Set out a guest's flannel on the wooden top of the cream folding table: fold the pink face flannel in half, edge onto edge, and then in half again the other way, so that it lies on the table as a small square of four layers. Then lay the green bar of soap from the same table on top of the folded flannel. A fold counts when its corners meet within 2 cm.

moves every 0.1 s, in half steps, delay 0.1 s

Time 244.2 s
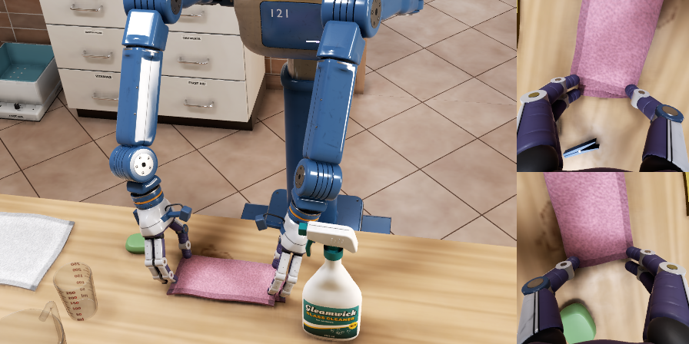C541 R448771496526592472466482408067t500457645i512541647m488541646e445658573 L498771487466593484499516599066t500542646i512459647m488459647e538661557

hold
R501500504500500500500
R501500504503500498500 L499502508503500500500
R501502502506500498500t500501501 L501502507506500501500
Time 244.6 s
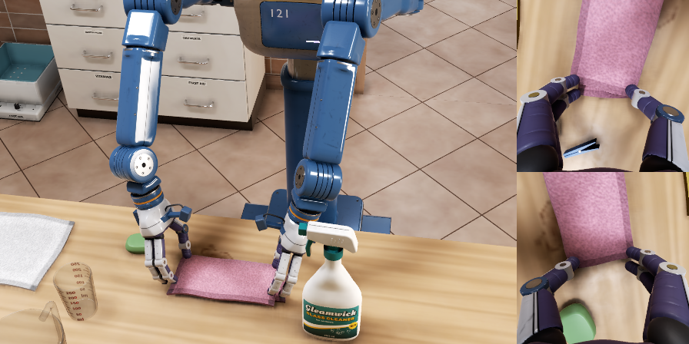C541 R448771496526593473466483408067t500457645i512541647m488541646e445658573 L498771487466593484499516599066t500542645i512459647m488459647e538661557

R500502503508500497500 L499502506507500502500
R500502503508500497500 L501502507508500501500
R501502504508500497500 L501502507508500501500
R501502504506500498500 L501502507508500501500
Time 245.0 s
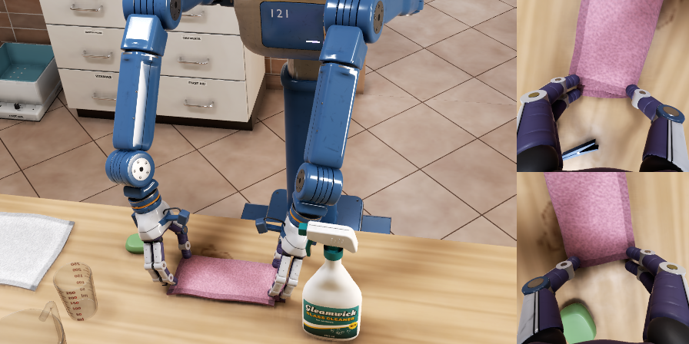C541 R447772496529593478466489407066t500458646i512541647m488541646e444661572 L498772486466594490499511599067t500543645i512459647m488459647e539662556

R501502502508500497500 L501502507508500501500
R501504502508500497500 L502500506508500501500
R501504504508500497500 L502500506507500502500
R501502504506500498500 L501500507507500502500
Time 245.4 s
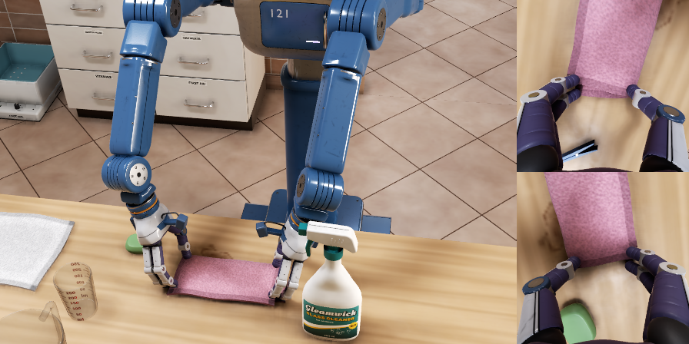C541 R447772495531594484465495406066t500458646i512541647m488541646e444664571 L499772486466594495498504600068t500544645i512459647m488459647e540665554

Lt500501501
Rt500499500 L499500508t500498500i500502500m500502500
L499500508500500500500t500493500i500505500m500505500
Lt500490499i500507499m500507499
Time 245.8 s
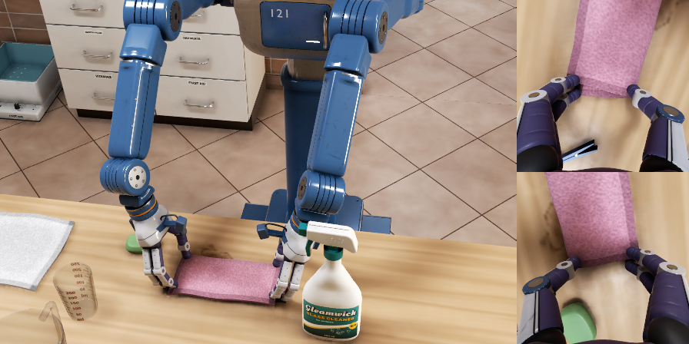C541 R447773496531594486465498406065t500459646i512541647m488541646e444666570 L499772486466594497498502600067t500544646i512460647m488459647e541667553

hold
Li500505499m500506499
Rt500498500 Lt500497500m500505500
hold
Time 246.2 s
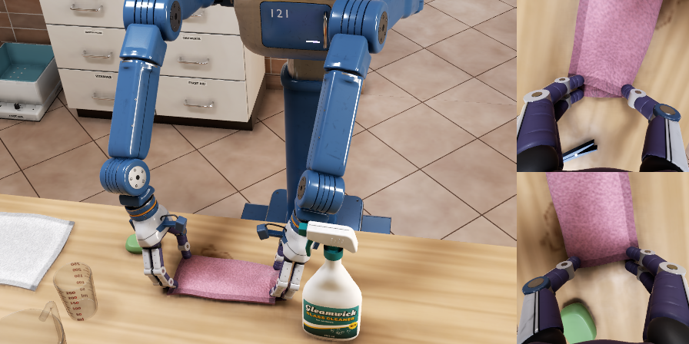C541 R447773496531594486465498406065t500459646i512541647m488541646e444666570 L499772486466594497497502600053t500535645i512466646m488464646e541667554

L498498507501502502500t500499500i500501501m500503501
L497498505501506502500t500505500i500496501m500497501
L495500504501510502500t500511501i500489501m500490501
L497502505503512500500t500514500i500485500m500486500
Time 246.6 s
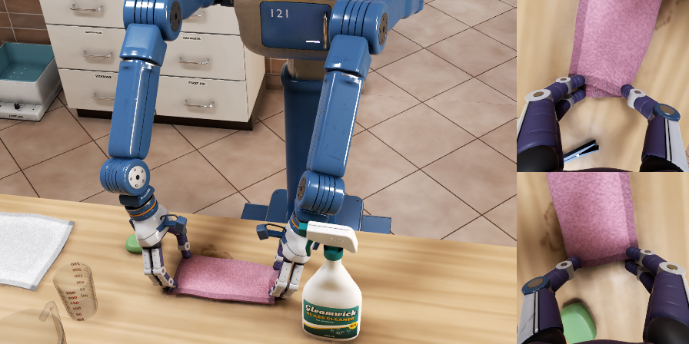C541 R447773496531594486465498406066t500458646i512541647m488541646e444666570 L499772486466594498500502600054t500536645i512466647m488466646e541667553

L496504508503510500500t500512500m500486500
L499506511503508500500t500509500m500488500
Rt500498500 L501506514503506500500m500491500
Lt500503500m500493500
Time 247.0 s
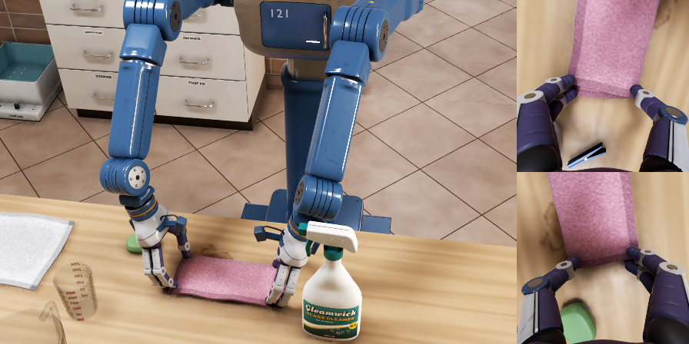C541 R447773496531594486465498406066t500458645i512541647m488541646e444666570 L498772484466594500506502600080t500550646i512453647m488452646e541670552

hold
hold
Lt500499500m500498500
Lt500498500m500499500
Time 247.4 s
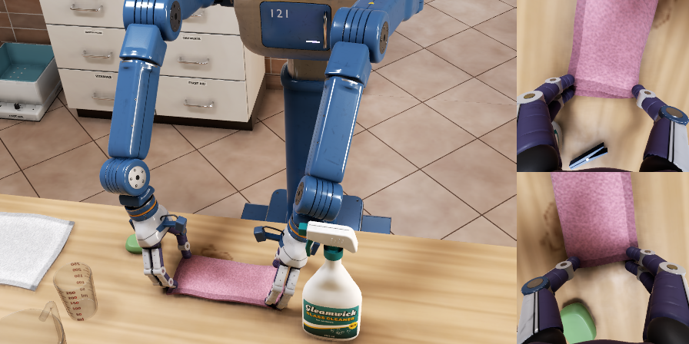C541 R447773496531594486465498406066t500458645i512541647m488541646e444666570 L498772484466594500507502600084t500552646i512452646m488448646e541671552

R502500506498500497500 L502504519501502502500m500500501
R501500504496500495500 L502502516498500504500i500501500m500499500
R499500506495500494500 L501500514495500504500t500496500i500504500m500503500
R499498506495500494500 L500498513495500504500t500492500i500506500m500507500
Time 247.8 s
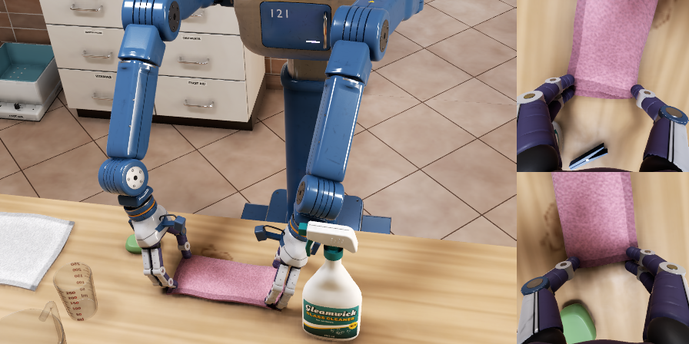C541 R447773495533593485465498406067t500457645i512541647m488541646e443666570 L498772484464593499507504600083t500550646i512452646m488448647e541670552

R502498506495500494500 L499498511495500504500t500490500i500507500m500508500
R502500506496500495500 L500498510497498505500t500493500
R501500504496500495500 Lt500497500
R499500506495500494500 L502496509498496504500t500497500i500504500m500504500
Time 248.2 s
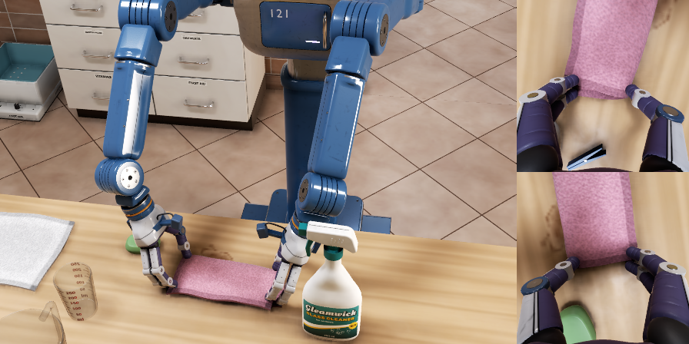C541 R447773496537591483465497406067t500457645i512541647m488541646e442666571 L498772485462593496505507600068t500542645i512459646m488455647e541668553

R501498504495500494500 L502498509498496504500t500498500
R501498504496500495500t500500501 L502498509499496506500
R501500504496500495500t500500501 L501498507501496504500i500502500m500502500
R501500504496500495500 L502498506501494504500t500499500
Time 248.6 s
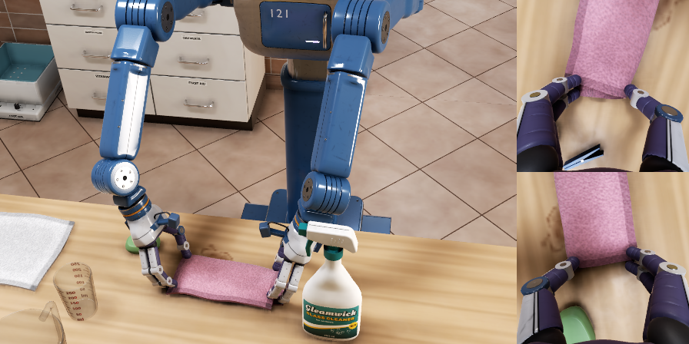C541 R447773496540590481465496406067t500457646i512541647m488541646e440666571 L498772485460592494502507600063t500540645i512462646m488458647e542666553

R502500506t500501500 L502498506502496503500
R502500506498500497500 L501498507502498503500
R501500504498498497500 L501500507504498502500m500501500
R501500504
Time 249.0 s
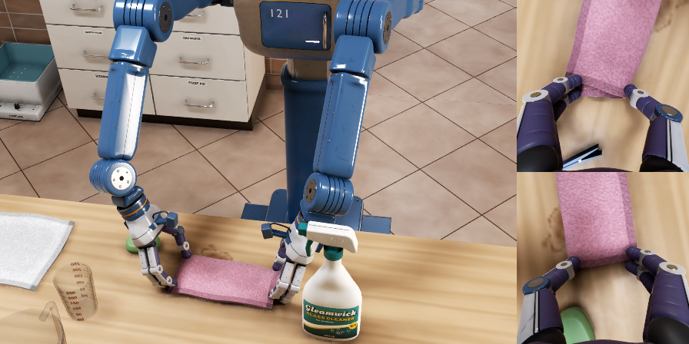C541 R447773496543588481465496406066t500458646i512541647m488541646e439667571 L499772485459591494499506600062t500540645i512463646m488459647e543666553

R502500503500498500500t500500499 L501500507506500501500
R504500505500496500500
L499502508
R502500503498496501500
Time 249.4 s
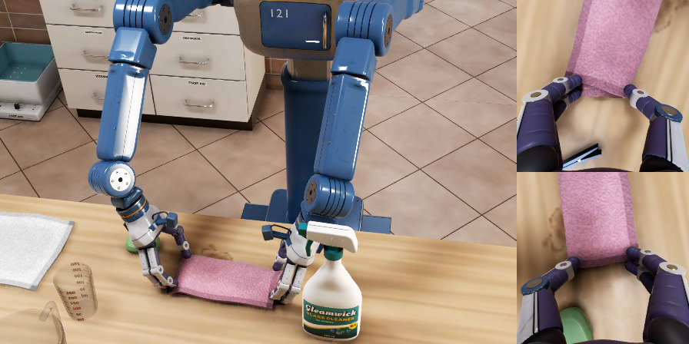C541 R447773496544588482468497405066t500458645i512541647m488541646e439668571 L499772485459591496499503600062t500540645i512463646m488459646e543668552

hold
R502498503500496500500
Rt500501501
R504500505499496498500
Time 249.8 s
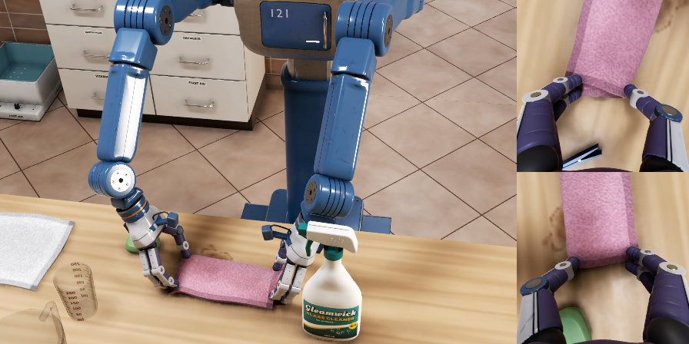C541 R448773495544588483470497405066t500458645i512541647m488541646e439668571 L499772485459591496499503600061t500540645i512463646m488460646e543668552

Li500501500
hold
R502500506500498500500 L497502510504502502500
R504500505500496500500
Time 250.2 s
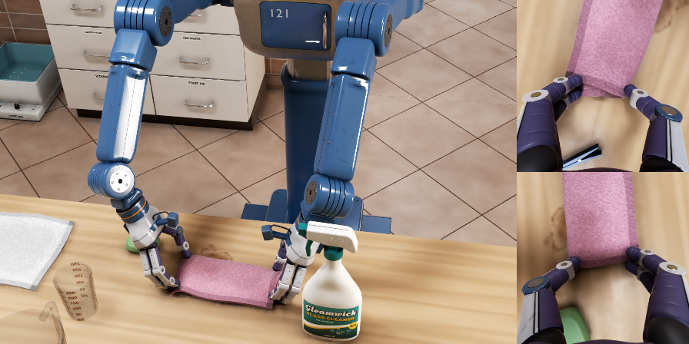C541 R448773496544588483471496404066t500458646i512541647m488541646e439669571 L499772485459591496498503600061t500540645i512463646m488460646e543668552

hold
R502500506500496500500t500499500
hold
R503502508500496500500
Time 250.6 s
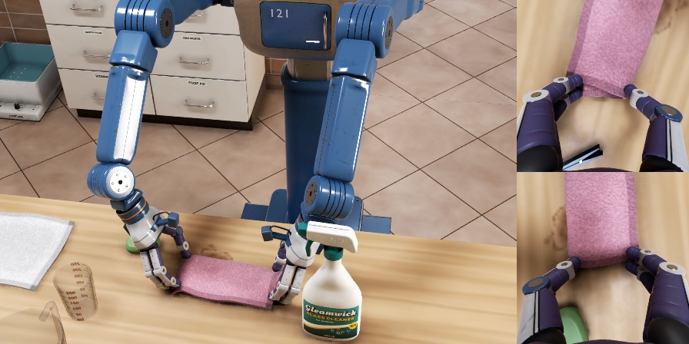C541 R448773495545588485474497403065t500459646i512541647m488541646e439670571 L498772484459591497499503600061t500540645i512463647m488460646e543668552

hold
R503502508500496500500t500499500
R505502509
R505502509500496500500
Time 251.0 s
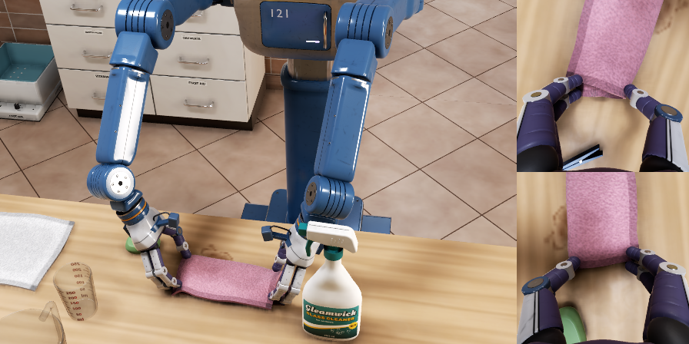C541 R448773495545588486476497403066t500458646i512541647m488541646e439670570 L498772484459591497499503600061t500540645i512463647m488460646e543668552

hold
R504504512500496500500
hold
R504504512502496499500
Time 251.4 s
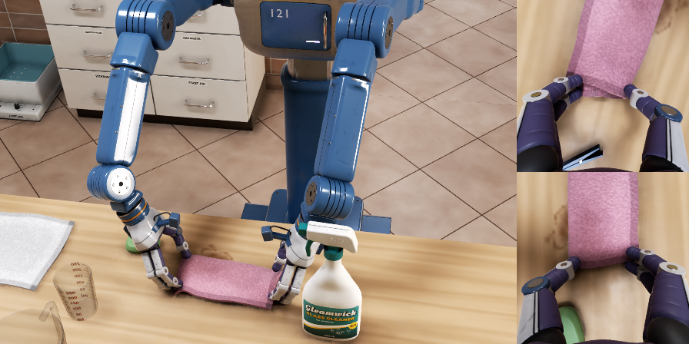C541 R448773495545588487479496402066t500458645i512541647m488541646e440671570 L498772484459591497499503600061t500540645i512463647m488460646e543668552

R506504511
R506504511502496499500
R506504513t500499500
R506504513502496499500
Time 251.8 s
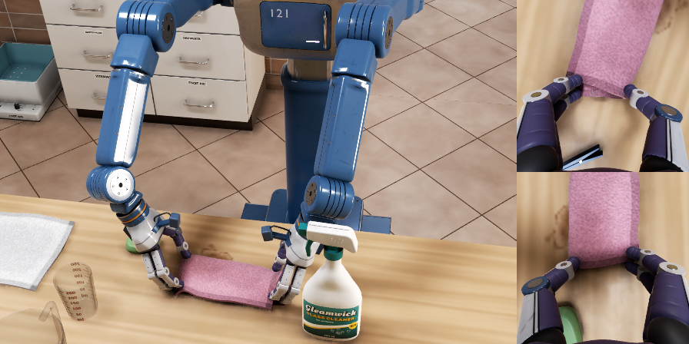C541 R449773495546588488481497402066t500458645i512541647m488541646e440672570 L498772484459591497499503600061t500539645i512463647m488460646e543668552

R507506515
R507506515502498499500
R505506516502496499500
R507506515
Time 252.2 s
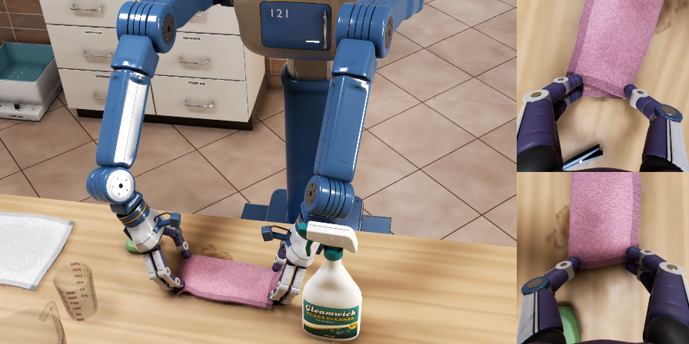C541 R449773495546588489483497402066t500458645i512541647m488541646e440672570 L498772484459591497499503600061t500539645i512463647m488460646e543668552

hold
hold
hold
R504502512497500505500 Li500499500
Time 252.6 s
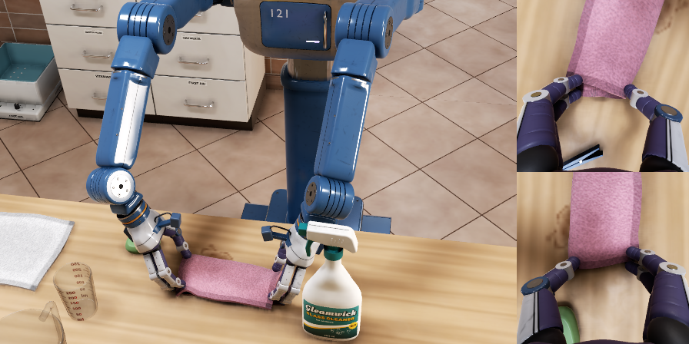C541 R449773495546588489484496401066t500458645i512541647m488541646e440673570 L498772484459591497499503600061t500539645i512463647m488460646e543668552

R505496509492502512500 Lt500504500i500495500m500496500
R505492506486500518500t500500501 Lt500509500i500490500m500492500
R506492508486498521500t500500501 Lt500511500i500488500m500490500
R508492504486490521500 Lm500490500
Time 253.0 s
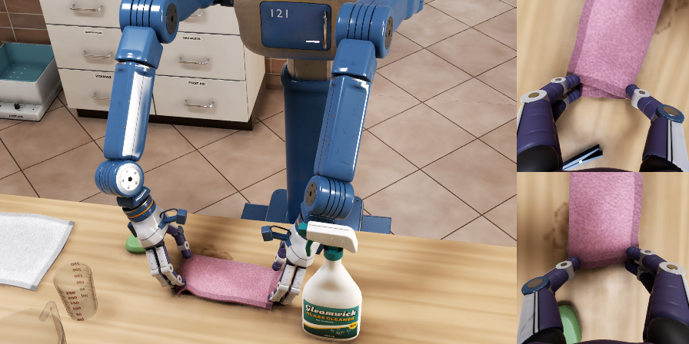C541 R449772495538591484485489402066t500458646i512541647m488541646e442667570 L498772484459591497499503600070t500544646i512458647m488458646e543668552

R511496504489482522500 L500502510m500491500
R512498503492476519500t500499500
R514498502497472515500 Lm500495500
R511500501502476512500
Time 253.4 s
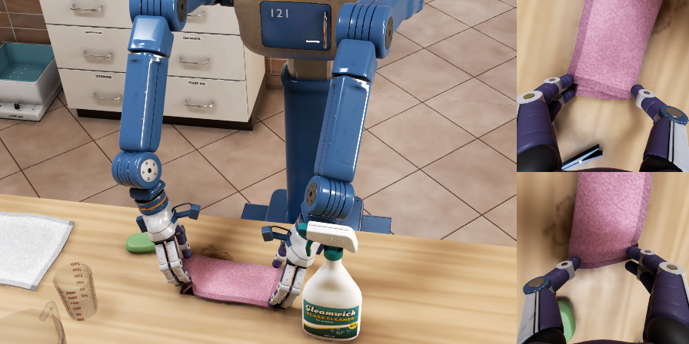C541 R451771495527595482499482402065t500458646i512541647m488541646e447661571 L499772484459591497499502600083t500550645i512451647m488450646e543669552

R510502500506480511500 Lm500497501
R507504502509488508500
R505508506514494504500t500499500
R504510512517498502500 Lm500499500
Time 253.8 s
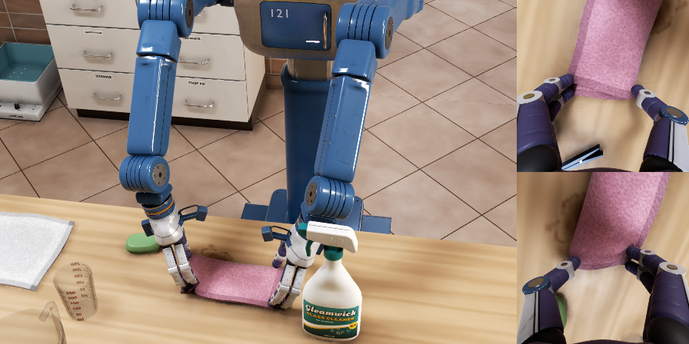C541 R452771495523597490512487402066t500458646i512541647m488541646e450664570 L499772484459591497499503600084t500551645i512451647m488448647e543669552

R504512515516498500500
Rt500497500
R502508516506500501500 Lm500500501
Rt500497500 Lm500501500
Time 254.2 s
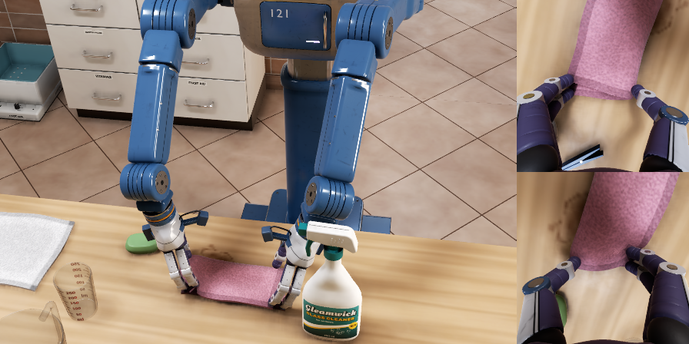C541 R453772495522598498513495401065t500459646i512541646m488541646e451669568 L499772484459591497499503600084t500551645i512451647m488449647e543669552

hold
R502508519502500499500
R501504514495502497500
R499496511486506496500 Lm500502500
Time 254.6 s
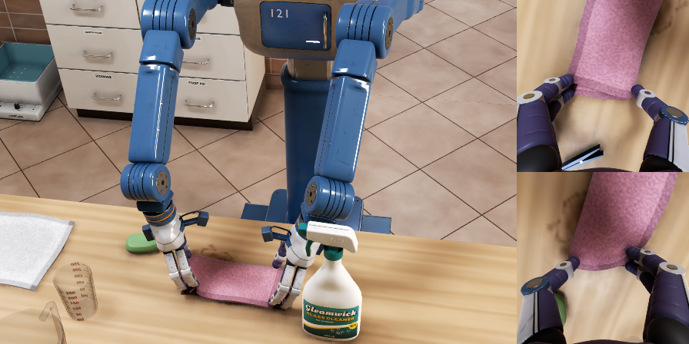C541 R453772495521598497513494401067t500457645i512541646m488541646e451669568 L499772484459591497499503600084t500551645i512451647m488449647e543669552

R497492510481510495500
R496492511475514494500
R495492509473520496500t500499500 Lm500502500
R493492511475524494500 Lm500503500
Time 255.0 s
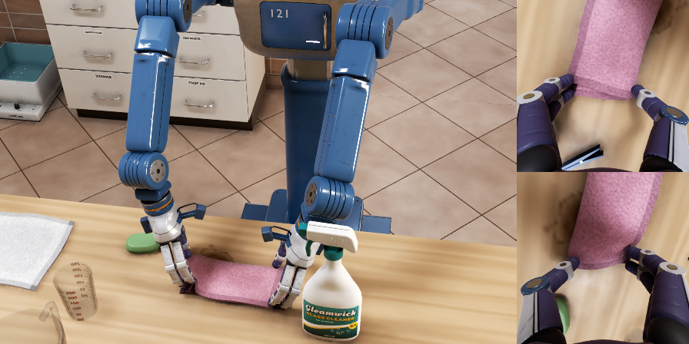C541 R452771495524595481504480402067t500457645i512541647m488541646e450661570 L498772484459591497499503600084t500551645i512451647m488449646e543669552

R495494509478526495500
R495494509478524495500t500500501
R496496508482520496500
R498498507488514497500 Lm500503501
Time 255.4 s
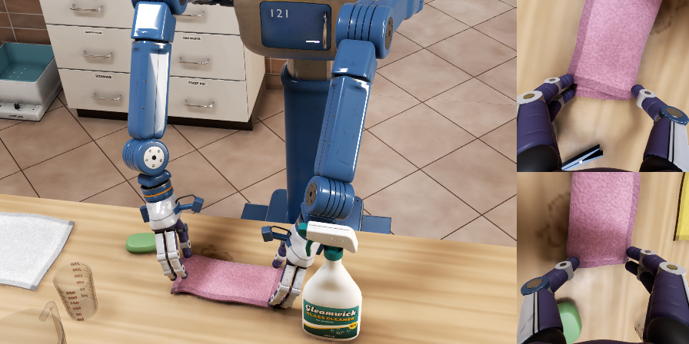C541 R450769496522591464487466407067t500457645i512541647m488541646e448654574 L499772484459591497499503600083t500551645i512451647m488450646e544669552

R499500506
hold
Rt500500499
hold
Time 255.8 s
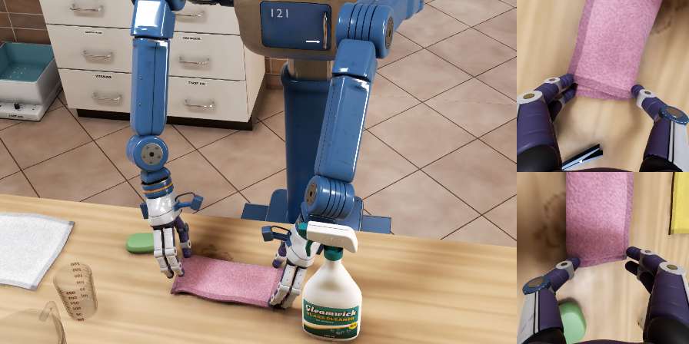C541 R449769497521589460483463409066t500458646i512541647m488541646e448652575 L499772484459591497499503600083t500551645i512451647m488451647e544669552

hold
hold
L498502514503504500500
hold
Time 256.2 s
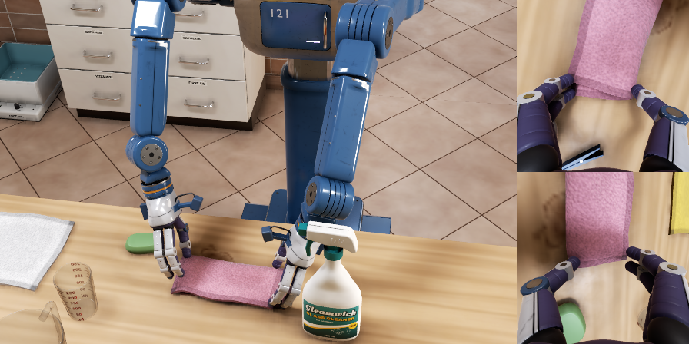C541 R449769497521589460483463409066t500458645i512541647m488541646e448652575 L499772484459591497499503600083t500551645i512451647m488451647e543669552

Rt500500501 L498504514501506502500m500501500
L498504514
L498504514503504500500
L498504514503504500500
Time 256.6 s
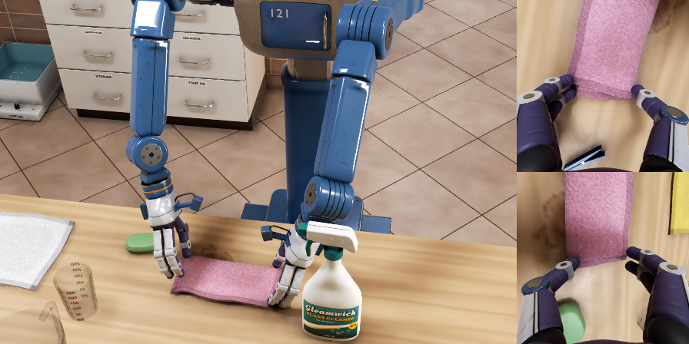C541 R449769496521589460483463409066t500458646i512541647m488541646e448652575 L498772484459591498502503600082t500551645i512451647m488452647e543669552

L500504516503506500500
L500506516503506500500m500499500
L501506517
L499506518503504500500
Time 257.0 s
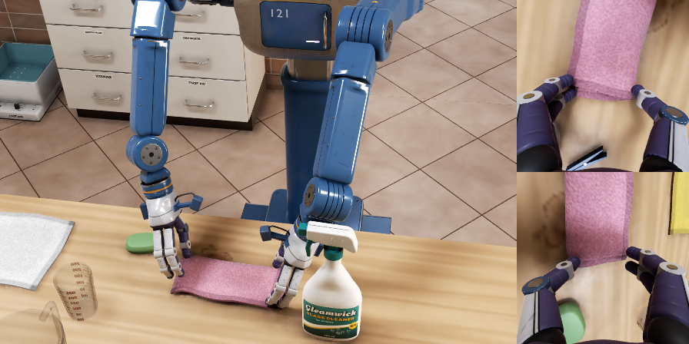C541 R449769497521589460483463409066t500458646i512541647m488541646e448652575 L498772484459591499505503600082t500551645i512451647m488452647e543670551

L499506518503506500500
hold
L501506517506504501500
L502506519506506501500
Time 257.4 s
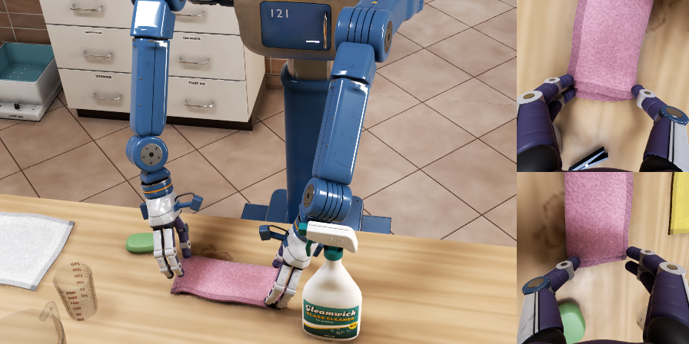C541 R449769496521589460483463409066t500458646i512541647m488541646e448652575 L497772484459591500508503600083t500551645i512451647m488451646e543670551

L502508519
L502508522503504500500
L502508522503504500500
L502510522504506499500
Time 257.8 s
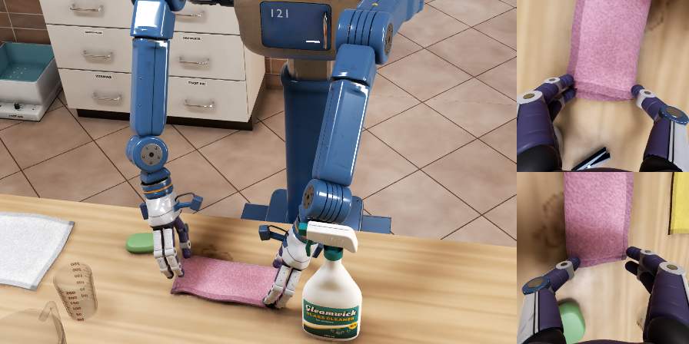C541 R449769496521589460483463409066t500458646i512541647m488541646e448652575 L497772485459591501511503599083t500551645i512451647m488450646e543671551

hold
hold
L503510523
Rt500500499 Lm500500501
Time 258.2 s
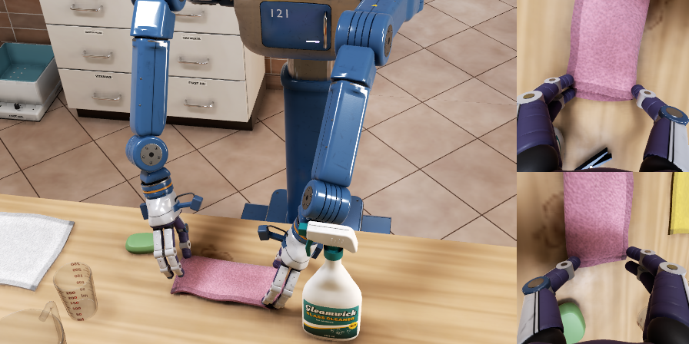C541 R449769496521589460483463409066t500458646i512541647m488541646e448652575 L497772484459591502513503599083t500551645i512451647m488451646e543672551

hold
R504500505 L503506523
R504486505500500500500 L505494522504502499500
R504472502502500499500 L505480522
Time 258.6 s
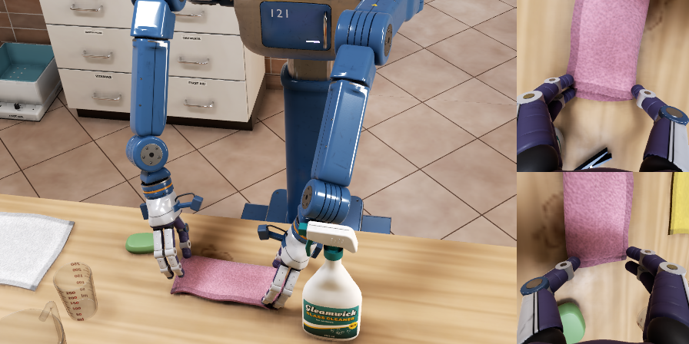C541 R449769496521589460483463409066t500458645i512541647m488541646e448652575 L497772484460591502513503599083t500551645i512451647m488450647e543672551

R509468498509500498500t500500501 L501470520502502496500
R513474497516500495500 L497472522499502493500m500500499
R513480497522502495500 L496476521498504491500
R513484497523502494500 L495480519498504491500
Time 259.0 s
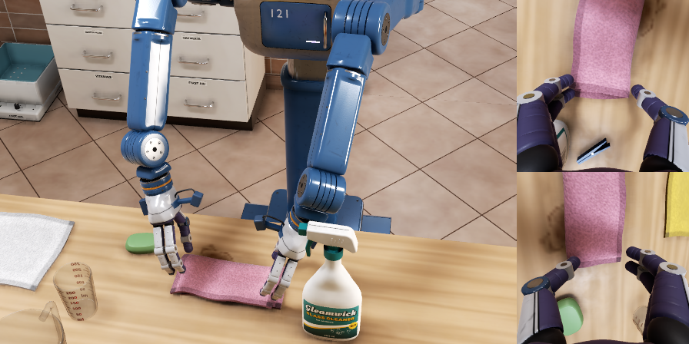C541 R451763495522592467482471406066t500458646i512541647m488541646e449651575 L496766485463593502514504599083t500551645i512451647m488451647e542667553

R513484494523502494500 L492478516497504490500
R515484496523500494500 L492478516497502490500
R513486497520500497500 L495480517497502492500
R510486500516500498500 L496484518498502494500
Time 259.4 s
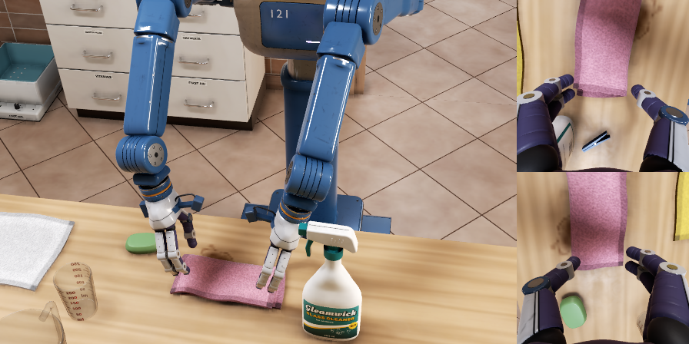C541 R453761493525595483480488403066t500458646i512541647m488541646e451655573 L495762486470595499516506599083t500551645i512451647m488450646e539663556

R507490502509500498500 L498490514
hold
hold
R504498505499500498500
